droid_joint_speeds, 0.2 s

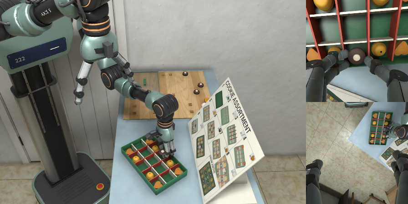R joints 108 -21 9 7 -116 -67, 624 -11 1347, 0 0 -100, 0 100 0, 126, tips 0 -75 146, 12 74 147, -12 74 147. L joints 35 -1 66 -1 -101 -13, 595 233 897, 0 0 -100, -97 23 0, 28, tips 0 22 146, 12 -23 147, -12 -22 146. Torso joints 799. Base. Camera 1119 -285 1741, -59 51 -63, 66 75 0

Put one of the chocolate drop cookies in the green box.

[0.00, 0.00, 0.00, 0.00, 0.00, 0.00, 0.00, 0.000, 0.000, 0.000, 0.000, 0.000, 0.000, 0.000, 0.000, 0.000, 0.00, 0.00, -0.01, 0.00, 0.01, 0.00, 0.79, 0.000, 0.010, 0.004, 0.000, -0.008, 0.003, 0.000, 0.000, 0.000, 0.000, 0.000, 0.000, 0.00]
